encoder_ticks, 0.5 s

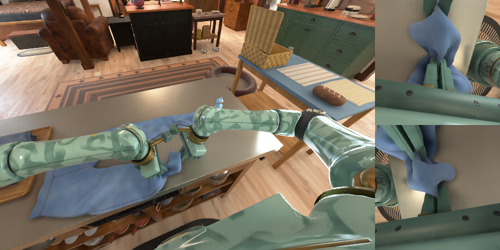R joints 57 46 -73 119 94 -78 -1, 375 -88 929, 0 48 -88, 100 -1 0, 4. L joints 80 23 -98 114 93 -77 24, 355 -16 934, 0 -31 -95, -100 1 0, 5. Torso joints 369. Base. Head -20 49. Camera 129 -27 1409, 62 -23 -75, -34 -94 0
2699,2571,1216,3406,3120,1166,2038,4,2963,2305,937,3340,3105,1168,2326,5,369,0,0,2048,1819,2602

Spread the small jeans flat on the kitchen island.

2749,2554,1182,3418,3130,1083,2122,5,2963,2305,937,3339,3105,1169,2325,0,369,0,0,2048,1818,2601
